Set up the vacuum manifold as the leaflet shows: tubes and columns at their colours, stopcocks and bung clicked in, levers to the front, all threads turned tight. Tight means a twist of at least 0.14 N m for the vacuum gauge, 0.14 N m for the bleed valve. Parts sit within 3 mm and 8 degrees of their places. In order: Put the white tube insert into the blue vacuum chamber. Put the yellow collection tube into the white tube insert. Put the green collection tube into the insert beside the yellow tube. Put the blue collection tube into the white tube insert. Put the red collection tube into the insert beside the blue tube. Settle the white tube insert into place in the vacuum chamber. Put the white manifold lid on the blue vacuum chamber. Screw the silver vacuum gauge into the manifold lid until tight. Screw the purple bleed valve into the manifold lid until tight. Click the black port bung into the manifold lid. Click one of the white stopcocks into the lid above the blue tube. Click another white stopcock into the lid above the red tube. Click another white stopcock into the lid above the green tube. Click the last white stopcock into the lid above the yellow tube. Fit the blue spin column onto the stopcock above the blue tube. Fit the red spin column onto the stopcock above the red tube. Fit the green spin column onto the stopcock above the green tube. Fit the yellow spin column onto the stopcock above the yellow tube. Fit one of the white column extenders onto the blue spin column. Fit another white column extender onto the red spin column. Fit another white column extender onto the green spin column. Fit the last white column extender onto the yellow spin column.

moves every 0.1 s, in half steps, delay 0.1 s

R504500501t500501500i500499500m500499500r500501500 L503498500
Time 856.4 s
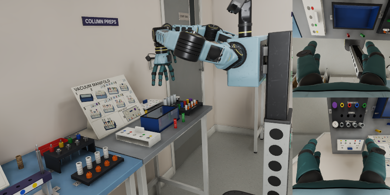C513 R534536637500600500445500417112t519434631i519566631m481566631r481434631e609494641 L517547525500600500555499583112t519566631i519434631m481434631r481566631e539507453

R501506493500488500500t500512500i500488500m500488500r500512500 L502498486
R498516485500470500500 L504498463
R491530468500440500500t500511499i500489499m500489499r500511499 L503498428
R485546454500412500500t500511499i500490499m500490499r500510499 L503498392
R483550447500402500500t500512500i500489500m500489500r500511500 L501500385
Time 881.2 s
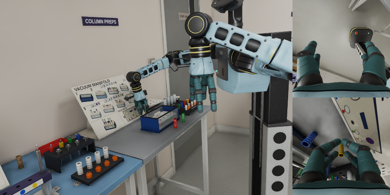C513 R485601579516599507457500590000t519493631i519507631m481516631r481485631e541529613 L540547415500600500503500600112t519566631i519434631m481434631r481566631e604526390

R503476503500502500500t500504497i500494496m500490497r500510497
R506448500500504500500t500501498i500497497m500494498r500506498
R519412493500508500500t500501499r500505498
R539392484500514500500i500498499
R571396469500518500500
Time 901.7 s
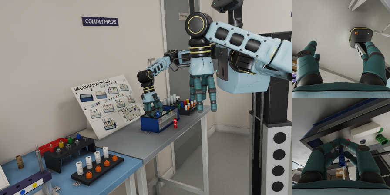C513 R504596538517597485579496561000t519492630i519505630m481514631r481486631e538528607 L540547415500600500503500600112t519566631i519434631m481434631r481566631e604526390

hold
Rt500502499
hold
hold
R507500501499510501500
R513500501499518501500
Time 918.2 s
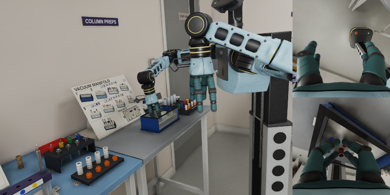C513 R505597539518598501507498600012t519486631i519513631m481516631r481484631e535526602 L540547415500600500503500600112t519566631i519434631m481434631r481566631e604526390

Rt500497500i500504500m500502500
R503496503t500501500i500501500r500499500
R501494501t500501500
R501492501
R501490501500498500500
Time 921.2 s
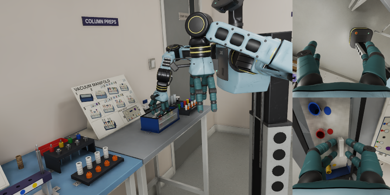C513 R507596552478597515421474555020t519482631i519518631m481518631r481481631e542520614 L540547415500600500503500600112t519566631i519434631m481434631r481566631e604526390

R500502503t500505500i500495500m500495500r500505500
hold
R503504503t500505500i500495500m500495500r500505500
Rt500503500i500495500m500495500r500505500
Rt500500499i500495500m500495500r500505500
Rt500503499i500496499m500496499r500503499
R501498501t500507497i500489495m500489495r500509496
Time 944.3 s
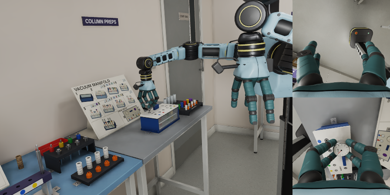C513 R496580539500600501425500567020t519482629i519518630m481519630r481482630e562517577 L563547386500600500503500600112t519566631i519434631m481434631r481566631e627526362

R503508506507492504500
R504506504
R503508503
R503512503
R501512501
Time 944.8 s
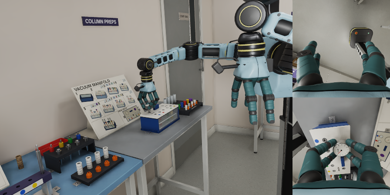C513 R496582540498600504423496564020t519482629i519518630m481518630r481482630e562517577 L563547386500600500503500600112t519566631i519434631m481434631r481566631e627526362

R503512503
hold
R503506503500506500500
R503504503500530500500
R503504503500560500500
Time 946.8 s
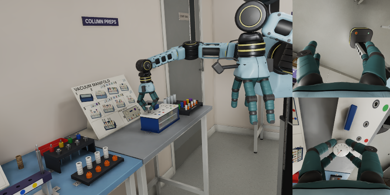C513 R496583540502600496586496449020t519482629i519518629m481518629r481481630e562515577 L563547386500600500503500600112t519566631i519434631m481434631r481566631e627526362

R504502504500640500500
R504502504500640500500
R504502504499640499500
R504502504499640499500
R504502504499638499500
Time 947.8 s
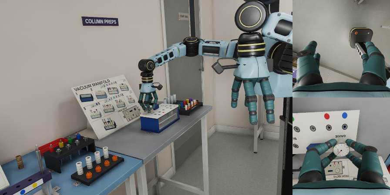C513 R496583539496600499438497422020t519482629i519518629m481518629r481482630e563511578 L563547386500600500503500600112t519566631i519434631m481434631r481566631e627526362

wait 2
Rt499506499i500488496m500487495r500513496
R504500504t500502500i500496499m500495499r500504499
Rt500499500i500501500m500501500r500499500
R503500503500496500500t500497500i500503500m500503500r500497500
R503498503501470496500t500495500i500504500m500504500r500495500
R501496501504438493500t500492501i500506501m500506501r500492501
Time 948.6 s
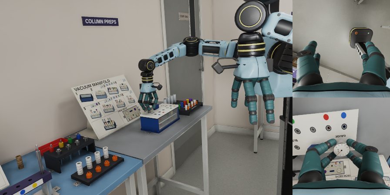C513 R496583540496600499438497422025t519480630i519521630m481521630r481479630e563511578 L563547386500600500503500600112t519566631i519434631m481434631r481566631e627526362

R501494501505402494500i500507501m500507501e492502482
R501496501503378497500
R501498501501364499500i500503500m500503500
R501498501500360500500i500501500m500501500
R503500503500360500500
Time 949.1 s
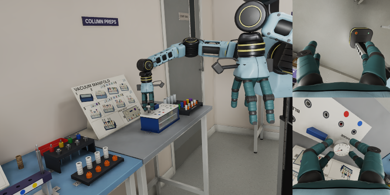C513 R496583540500600500513500401039t519473631i519528631m481528631r481473631e562513576 L563547386500600500503500600112t519566631i519434631m481434631r481566631e627526362

R503500503500358500500
R503500503500358500500
R501498501500358500500
R503500503500358500500
R501498501499358501500
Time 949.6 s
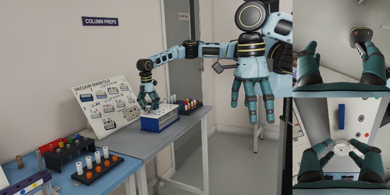C513 R496583540501600500593500464039t519473631i519528631m481528631r481472631e562515577 L563547386500600500503500600112t519566631i519434631m481434631r481566631e627526362

R503500503499358501500
R503500503499358501500e499504501
R503500503500358500500
R501498501500358500500
R503498500500358500500
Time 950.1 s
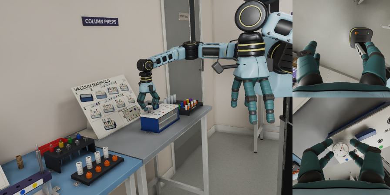C513 R496583540500600500576500564039t519473631i519528631m481528631r481472631e562516577 L563547387500600500503500600112t519566631i519434631m481434631r481566631e627526362

R501498501500358500500
R503500503500358500500
R503500503500358500500
R503500503500358500500
R501498501500360500500
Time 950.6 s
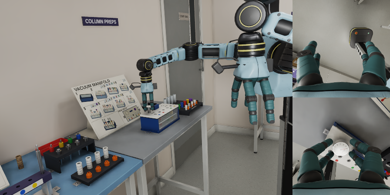C513 R496583540500600501480499598039t519473631i519528631m481528631r481472631e562518578 L563547386500600500503500600112t519566631i519434631m481434631r481566631e627526362

R501498501500360500500e500498497
R503500503499362499500
R503500503499376499500
R501498501499400499500
R501498501500438500500
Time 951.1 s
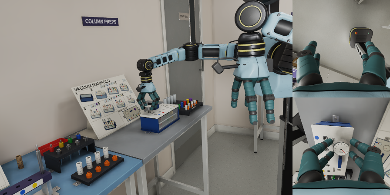C513 R496583540500600500406500535039t519473631i519528631m481528631r481472631e562519578 L563547386500600500503500600112t519566631i519434631m481434631r481566631e627526362

R503498503500470500500
R503500503
hold
hold
R503500500t499505500i500495500m500495500r500506500
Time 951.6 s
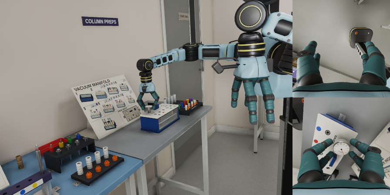C513 R496583540500600500401500516039t519473631i519528631m481528631r481472631e562519578 L563547386500600500503500600112t519566631i519434631m481434631r481566631e627526362

R503502500t499511500i500489500m500489500r500512500
Rt500511500i500489500m500489500r500512500
Rt500504500i500495500m500495500r500501500
Rt500502499i500495498m500496499r500505498
Rt500508496i500486494m500487495r500514494
Rt500513494i500479491m500480491r500521491
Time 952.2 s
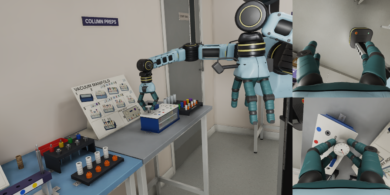C513 R496583540500600500401500516024t519480631i519521631m481520631r481481631e562519577 L563547386500600500503500600112t519566631i519434631m481434631r481566631e627526362

R503498503500504500500m500481492
R503498503499530501500t500507498i500488496m500489496r500512496
R501498501499560501500
R501498501500596500500
R501498501500622500500t499508497i500486495m500488496r500513495
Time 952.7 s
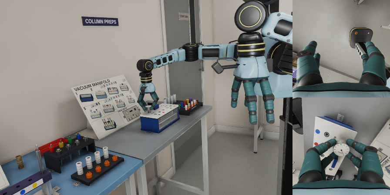C513 R496583540500600500407500537022t519481630i519520630m481519630r481482630e562519578 L563547386500600500503500600112t519566631i519434631m481434631r481566631e627526362

R503498503500636500500t499510497i500484494m500486495r500515494
R503498503500642500500t500511496i500482493m500484494r500517493
R503498503500642500500t500512495i500481492m500483493r500518492e501492499
R503498503500642500500
R503498503499642501500
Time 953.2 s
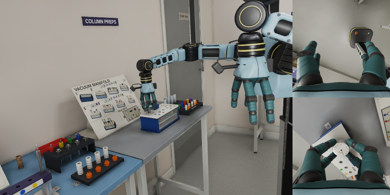C513 R496583540501600500483500599022t519482630i519519630m481518630r481482630e562518577 L563547386500600500503500600112t519566631i519434631m481434631r481566631e627526362

R503498503499642501500
R503498503500644500500
R503498503500644500500e497492494
R503498503500642500500
R503498503500642500500
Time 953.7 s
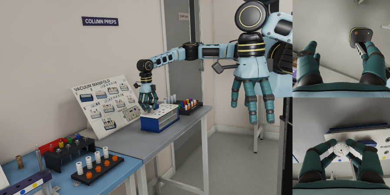C513 R496583539500600499579500562021t519482630i519519630m481518630r481482630e562516578 L563547386500600500503500600112t519566631i519434631m481434631r481566631e627526362

R503498503500642500500
R503498503500642500500e497490492
R503498503500642500500
R504496504500642500500
R504498504500642500500
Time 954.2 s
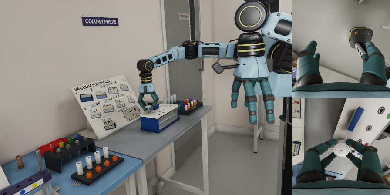C513 R496583539499600500592500461021t519482629i519519630m481518630r481482630e562514577 L563547386500600500503500600112t519566631i519434631m481434631r481566631e627526362

R504498504500642500500
R503498503500642500500
R503498503500642500500e498490490
R503498503500642500500
R503498503499640501500
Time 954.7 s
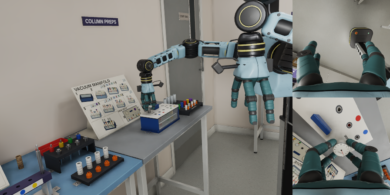C513 R496584539499600500509501400021t519482629i519519630m481518630r481483630e562513576 L563547387500600500503500600112t519566631i519434631m481434631r481566631e627526362

R503496503499624501500
R503496503499600501500
R504498501499564499500
R504498501
Rt499509498i501484495m501486495r501514495
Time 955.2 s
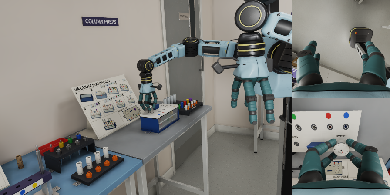C513 R496583540500600500437500422021t519482629i519519630m481518630r481483630e562512576 L563547387500600500503500600112t519566631i519434631m481434631r481566631e627526362

Rt499506498i501488496m501490496r501511496
Rt499507498i501488496m501490496r501511496
Ri501487495m501490496r501511496
Ri501487495m501489496r501511496
hold
R503496503
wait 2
R503496503t500504499i501493498m501494498r501506498
Rt500499500i500500501m500501500r500501500
Rt500498500i500502500m500502500r500498500
R501496501500496500500t500496500i500504500m500504500r500496500
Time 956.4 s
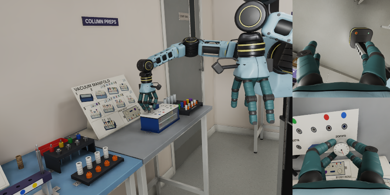C513 R496583540500600500436500423026t519480630i519522631m481521630r481481630e562511576 L563547386500600500503500600112t519566631i519434631m481434631r481566631e627526362

R503496503500470500500t500494500i500506499m500506500r500492500
R503496503500440500500t500494501i500506500m500507501r500492501
R503498503500404500500i500504501m500504501
R501500501500380500500m500502501e500502497
R501500501500364500500t500499500m500501500
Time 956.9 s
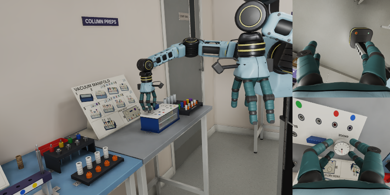C513 R496583540500600500480500402039t519473631i519528631m481527631r481473631e562512576 L563547386500600500503500600112t519566631i519434631m481434631r481566631e627526362

R501500501500360500500t500499500
R504498501500358500500
R504500501500358500500
R503498503500358500500
R501500501500358500500
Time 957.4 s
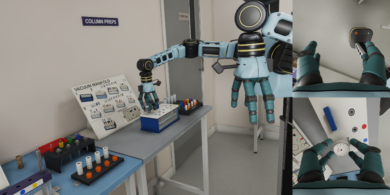C513 R496583540500600500576500435040t519472631i519529631m481528631r481472631e562514577 L563547386500600500503500600112t519566631i519434631m481434631r481566631e627526362

R503500503500358500500
R501500501500358500500
R503498503500358500500
R501498501499358501500
R503500503499358501500e499504501
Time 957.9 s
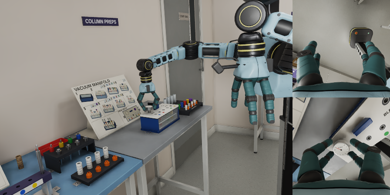C513 R496583540501600500593499536040t519472631i519529631m481528631r481472631e562516577 L563547386500600500503500600112t519566631i519434631m481434631r481566631e627526362

R501500501499358501500
R503500503500358500500
R503498503500358500500
R503498503500358500500
R501498501499358501500
